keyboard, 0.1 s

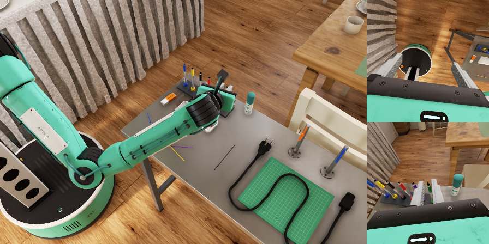R 102 691 654, 39 44 80, 90 0 -44, 17. L -301 430 1061, 0 100 0, 75 0 -66, 110. Camera 821, -4 80 60, 100 5 0

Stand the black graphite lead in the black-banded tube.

R> a1 r3 s1
